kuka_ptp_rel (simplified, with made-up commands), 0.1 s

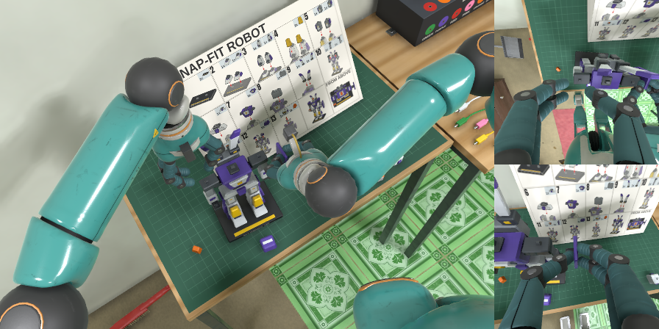R joints 93 42 -79 122 -136 99 14, 484 -63 186, 70 -12 -71, -11 -99 6, 1, tips 0 -11 144, 12 8 146, -12 7 146. L joints 104 46 -73 81 -79 95 -38, 516 99 259, 0 -1 -100, -10 -99 1, 23, tips 0 21 146, 12 -19 146, -12 -20 147. Torso joints 477. Base. Camera 142 137 898, 46 -16 -88, -52 -84 -12

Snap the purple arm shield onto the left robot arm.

R: PTP_REL {A1 -0.01, A2 -0.05, A3 0.01, A4 -0.05, A5 0.00, A6 0.01, A7 -0.02}
R: GRIP(0.0)
L: PTP_REL {A1 -0.09, A2 -0.05, A3 -0.05, A4 -0.05, A5 -0.06, A6 -0.10, A7 -0.04}
